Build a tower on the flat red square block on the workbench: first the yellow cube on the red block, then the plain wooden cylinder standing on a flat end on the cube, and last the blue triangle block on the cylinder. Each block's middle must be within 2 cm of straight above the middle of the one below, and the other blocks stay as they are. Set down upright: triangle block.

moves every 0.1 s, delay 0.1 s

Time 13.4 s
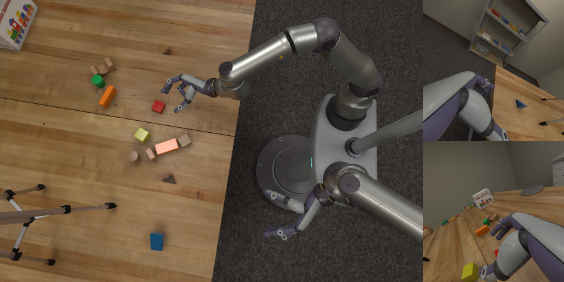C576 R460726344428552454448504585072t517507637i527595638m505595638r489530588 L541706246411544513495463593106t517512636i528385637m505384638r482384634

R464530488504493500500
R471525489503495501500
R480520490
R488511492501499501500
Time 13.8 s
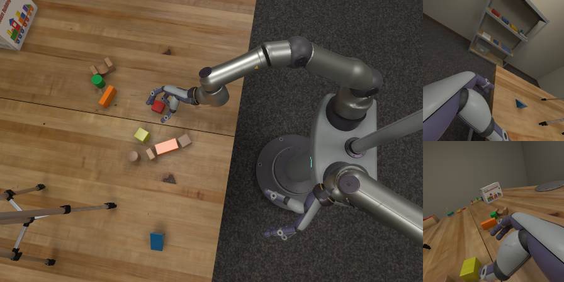C576 R445739339433555450440500580072t517507637i527595638m506595638r489530588 L540706246411544513495463593106t517512636i528385637m505384638r482384634

R495504497
R499500500
hold
Rt500499500m500499500
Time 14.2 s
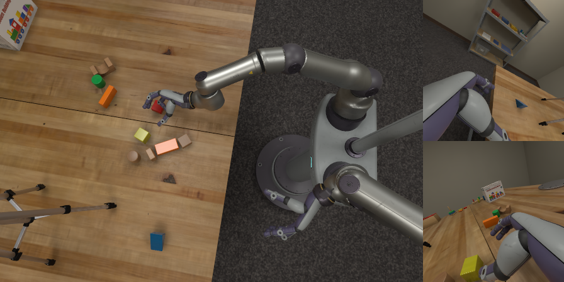C576 R442742337433555450439498579072t517507637i527595638m505595638r489530588 L541706246411544513495463593106t517512636i528385637m506384638r482384634

R494503494500498500500i500501500
R486508485501494499500t500508500i500496500m500495500r500500498
R481512479501490499500t500501500i500498500m500498500r500501500
R479513478501488499500t500501500i500499500m500498500r500501500
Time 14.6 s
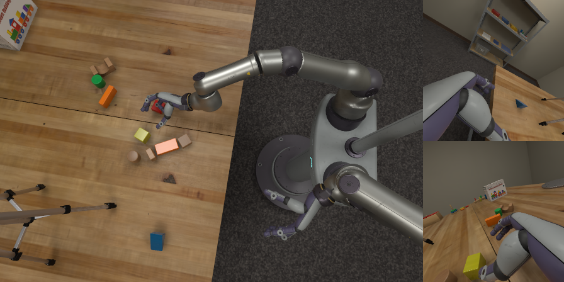C576 R440743334436556448436498577070t517508637i526595638m505594638r489530588 L541706246411544513495463593106t517512636i528385637m506384638r482384634

R480514479502489500500t500509499i500494500m500494499r500499496
R484516483501492501500t500501500i500498500m500499500r500499500
R488518485500495501500t500505499i500496499m500495499r500499500
R492517491t500499500i500500499m500500501r500500503
